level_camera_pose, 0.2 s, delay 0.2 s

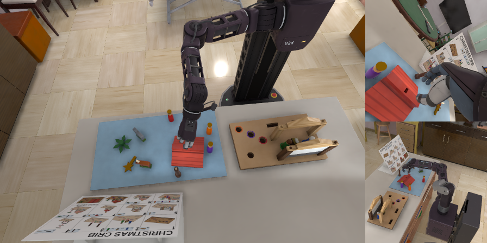R -34 721 312, -25 97 2, -9 0 -100, 29, tips 13 18 104, 20 60 105, 6 60 105, -8 34 55, -18 33 50. Base. Camera 1597, -6 87 48, 100 7 0
R491680328475597502491500400029t500500500i500500500m500500500r500500500l500500500 B500500500

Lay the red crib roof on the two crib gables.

R492692328475597502491500400033t500498500i500502500m500502500r499500500
